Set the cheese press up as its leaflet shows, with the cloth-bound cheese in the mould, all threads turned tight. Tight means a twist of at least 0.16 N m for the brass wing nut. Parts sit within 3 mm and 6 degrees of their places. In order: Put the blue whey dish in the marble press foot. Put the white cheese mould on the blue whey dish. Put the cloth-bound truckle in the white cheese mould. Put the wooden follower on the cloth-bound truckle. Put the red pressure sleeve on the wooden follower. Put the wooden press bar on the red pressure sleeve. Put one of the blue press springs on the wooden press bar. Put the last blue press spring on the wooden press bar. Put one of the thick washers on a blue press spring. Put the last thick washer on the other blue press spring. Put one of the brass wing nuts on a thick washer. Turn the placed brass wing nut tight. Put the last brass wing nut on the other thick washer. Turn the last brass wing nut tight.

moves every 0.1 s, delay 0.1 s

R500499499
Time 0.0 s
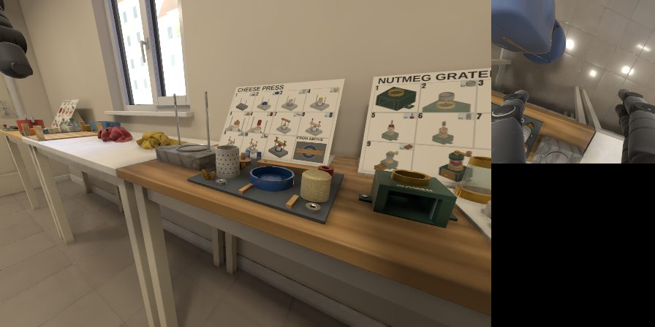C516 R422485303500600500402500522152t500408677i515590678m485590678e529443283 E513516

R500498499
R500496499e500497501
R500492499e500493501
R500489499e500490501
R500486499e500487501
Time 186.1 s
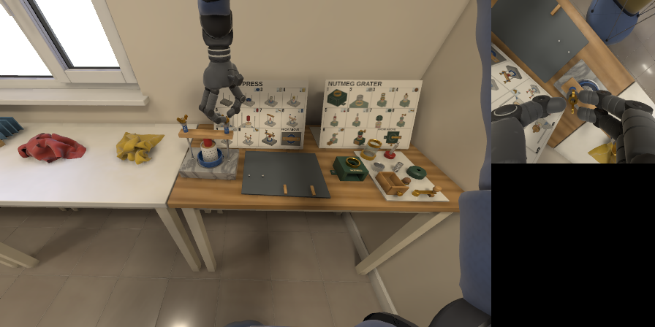C542 R485572387500600499424499435022t500476658i515520659m485520660e584462343 E494542

R500489499t500484516i500514515m500514515e499495495
R499488499500501500500i500506510
R498488498i500504504m500504504
R496488497500502500500t500498502i500504503m500504503
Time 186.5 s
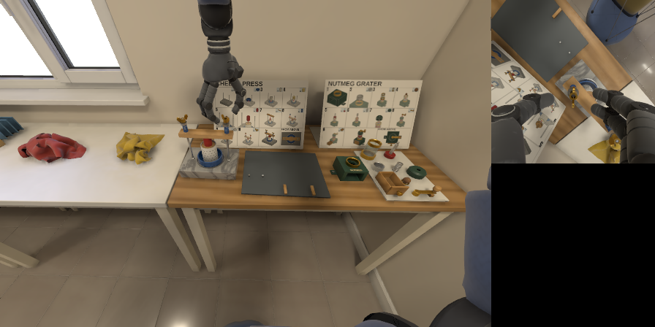C542 R486567387500600500424500435066t500455674i515543675m485543676e583458340 E494542

R493490496500502500500m500503502
R491493495500503500500t500499500
R490496494500503500500
R490498494500503500500
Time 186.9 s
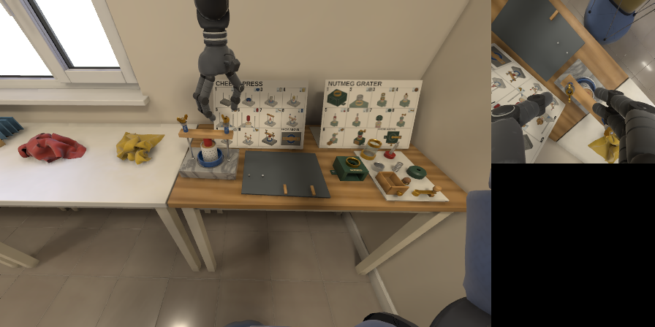C542 R483563386500600500422500438072t500452677i515547678m485547678e582456339 E494542

R489499493500502500500
R489499493500502500500
R489499493500503500500
R489499493500503500500
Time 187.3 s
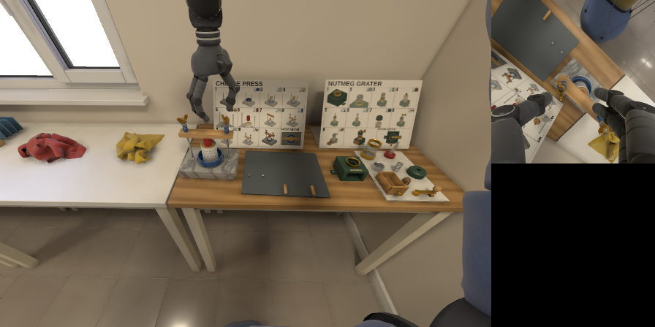C542 R479563384500600500419500441072t500452677i515547678m485547678e579456339 E494542

R489499493500502500500
R489499493500502500500e492499501
R490499493500502500500
R490500493500502500500
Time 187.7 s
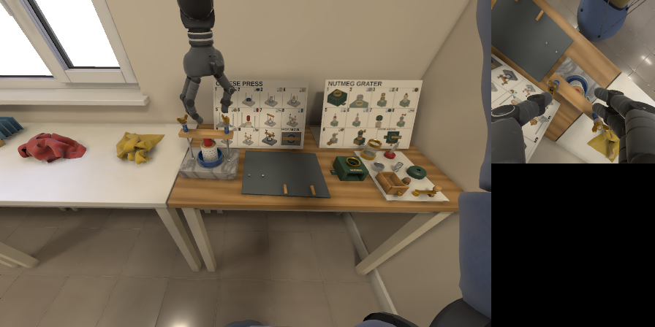C542 R475563382500600500417500444072t500452677i515547678m485547678e576456340 E494542

R490501494
R491504495500501500500
R493507496
R496509497
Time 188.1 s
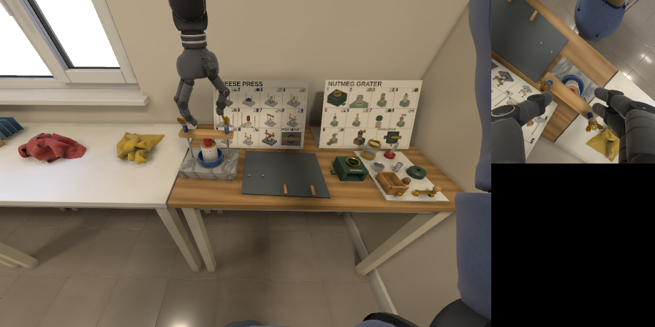C542 R471564380500600500416500446072t500452677i515547678m485547678e573457341 E494542

R498509498
R499508498
R499506499
hold
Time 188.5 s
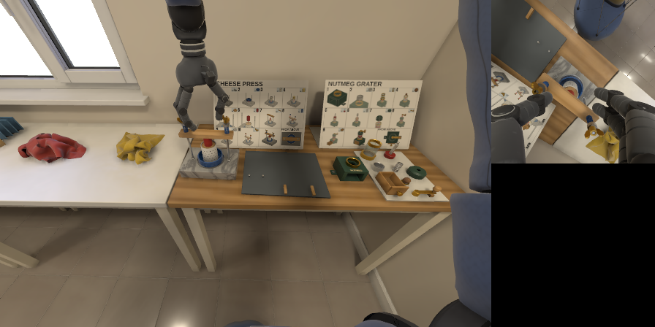C542 R471568379500600500416500446072t500452677i515547678m485547678e573459343 E494542

hold
R499499498
hold
hold
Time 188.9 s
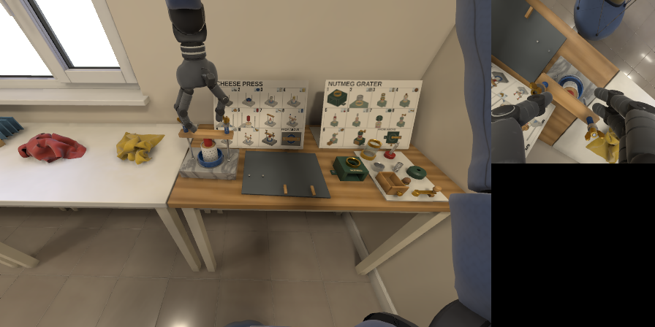C542 R470569379500600500416500446072t500452677i515547678m485547678e573460343 E494542

hold
R500498508
R502498517501500500500
R508499518
